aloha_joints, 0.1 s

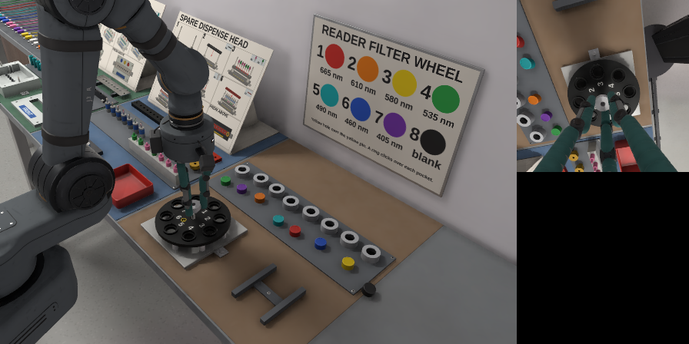R joints 18 2 5 139 -11 41 -129, 423 -129 76, 1 -1 -100, -99 -15 -1, 27. Torso joints 730. Base. Camera -197 -570 705, 73 35 -59, 44 -90 3
[0.316, 0.039, 0.090, 2.425, -0.191, 0.719, -2.255, 0.21, 0.730, 0.000, 0.000, 0.000]

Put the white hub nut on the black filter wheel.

[0.319, 0.029, 0.099, 2.428, -0.181, 0.714, -2.280, 0.14, 0.730, 0.000, 0.000, 0.000]
